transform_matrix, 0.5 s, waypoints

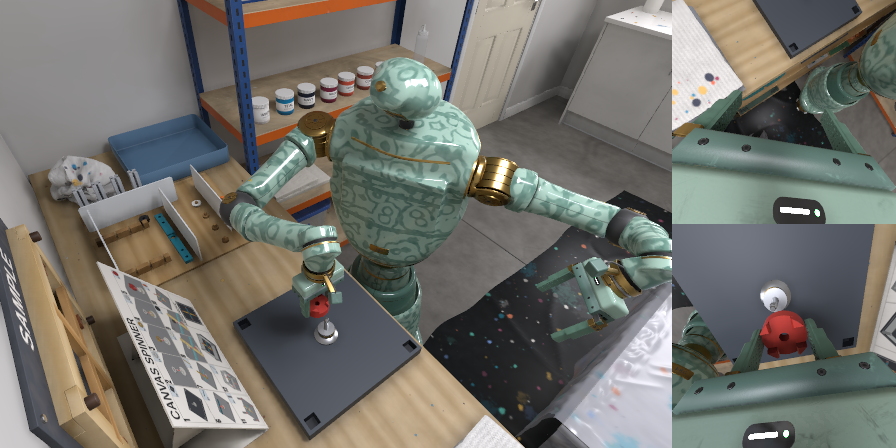R 461 -60 140, 0 -1 -100, 88 -48 0, 57. L 361 412 274, 14 -54 -83, -96 -27 1, 110. Base. Camera 977 171 934, -68 -26 -68, -39 92 4
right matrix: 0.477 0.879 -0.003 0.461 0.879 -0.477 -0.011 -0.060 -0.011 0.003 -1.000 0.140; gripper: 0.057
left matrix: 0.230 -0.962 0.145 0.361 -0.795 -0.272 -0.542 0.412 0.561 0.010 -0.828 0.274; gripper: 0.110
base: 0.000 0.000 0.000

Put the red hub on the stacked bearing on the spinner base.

right matrix: 0.484 0.875 -0.001 0.466 0.875 -0.484 -0.005 -0.032 -0.005 0.001 -1.000 0.139; gripper: 0.051
left matrix: 0.230 -0.962 0.145 0.361 -0.795 -0.272 -0.543 0.411 0.562 0.009 -0.827 0.274
